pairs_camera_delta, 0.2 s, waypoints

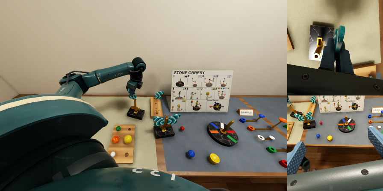R 471 110 -70, -14 -13 98, 98 -17 12, 110. L -76 -12 628, -25 68 69, 40 -58 71, 5. Base. Head 39 39. Camera 544, 0 -78 -63

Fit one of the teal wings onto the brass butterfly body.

R: position x=+0 y=+0 z=+0 | L: position x=-6 y=+5 z=+4 rotation rx=+0.0 ry=-3.8 rz=-3.1 grip=-5
